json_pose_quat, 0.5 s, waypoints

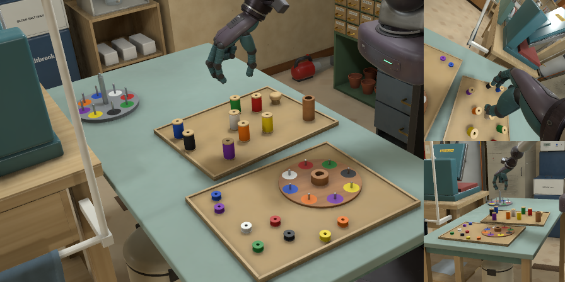R 544 74 992, -1 0 -100, 100 -5 -1, 51, tips 15 14 124, 24 78 125, 6 81 125, -10 40 67, -21 39 60. Base. Camera 877 1183 1501, -20 -84 -51, -95 28 -10
{"arm": {"position": [0.544, 0.074, 0.992], "rotation": [0.002, -0.723, -0.691, 0.004], "gripper": 0.051, "thumb": [0.015, 0.014, 0.124], "index": [0.024, 0.078, 0.125], "middle": [0.006, 0.081, 0.125], "ring": [-0.010, 0.040, 0.067], "little": [-0.021, 0.039, 0.060]}, "base": [0.000, 0.000, 0.000]}

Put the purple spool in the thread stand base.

{"arm": {"position": [0.583, 0.095, 0.882], "rotation": [-0.002, -0.737, -0.675, 0.002], "gripper": 0.031, "thumb": [0.016, 0.027, 0.123], "index": [0.024, 0.068, 0.124], "middle": [0.006, 0.069, 0.124], "ring": [-0.010, 0.040, 0.065], "little": [-0.021, 0.039, 0.059]}}
